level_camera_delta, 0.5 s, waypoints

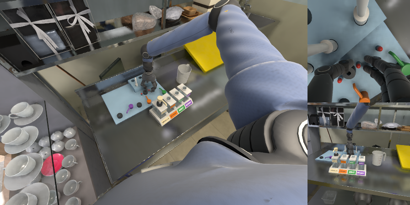R -42 771 720, 0 100 1, 98 0 -19, 26, tips 0 -25 176, 15 23 178, -15 24 178. Head -24 53. Camera 806, 0 80 59, 100 0 0

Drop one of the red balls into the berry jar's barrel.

R500500500500500500485t500507500i500491500m500491499 E500500
